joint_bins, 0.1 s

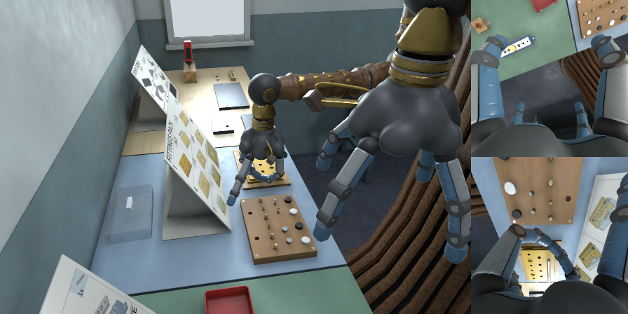R joints 62 -9 -61 97 -8 -92 52, 509 -185 87, 1 0 -100, 59 -80 1, 0, tips 0 -9 162, 144 0 160, 0 7 163, -141 0 162. L joints 71 49 -98 128 52 -109 159, 491 239 362, 0 0 -100, 26 -97 0, 195, tips 0 110 179, 110 0 179, 0 -110 179, -110 0 179. Torso joints 658. Base. Camera 785 516 672, -23 -80 -56, -96 28 -2

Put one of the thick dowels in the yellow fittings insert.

128 130 125 126 129 129 132 0 128 125 129 129 128 127 128 132 129 128 128 128 128 128 128 128 128 128 128 255 128 128 128 128 128 128 128 128 128 128 128 128 128 128 128 128
